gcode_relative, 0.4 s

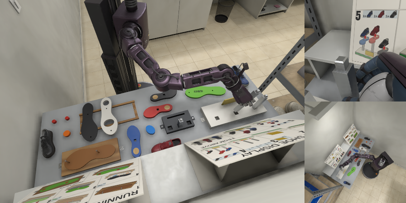R 713 -317 996, 56 41 -72, 51 -86 -10, 16, tips 13 25 105, 18 53 105, 3 54 106, -10 47 102, -23 49 92. Base. Camera 400 -833 1640, -17 51 -84, 97 25 -4

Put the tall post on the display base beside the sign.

G91 G1 X9.1 Y2.7 Z-10.2 A0.0 B0.0 C0.0 S1.4
